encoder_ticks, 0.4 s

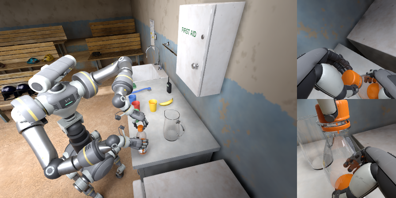R joints 61 15 -60 89 -135 45 -111, 611 149 117, -13 74 -65, 98 17 0, 49, tips 12 7 105, 18 70 106, 4 68 106, -10 68 102, -23 68 92. L joints -48 147 58 107 73 -74 102, 614 142 237, 0 0 -100, -89 -46 0, 27, tips 14 -19 104, 21 -58 105, 5 -59 105, -8 -35 47, -18 -35 42. Torso joints 251. Camera 993 -264 820, -49 66 -57, 83 56 -7
2739,2219,1360,3066,517,2561,780,49,12,7,105,18,70,106,4,68,106,-10,68,102,-23,68,92,1497,3719,2702,3262,2883,1204,3205,27,14,-19,104,21,-58,105,5,-59,105,-8,-35,47,-18,-35,42,251

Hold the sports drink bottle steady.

2740,2218,1360,3064,518,2561,778,34,11,24,103,18,69,106,4,54,103,-10,68,102,-23,69,92,1487,3716,2711,3261,2875,1199,3204,12,15,-41,97,19,-48,102,5,-48,101,-8,-35,47,-18,-35,42,250
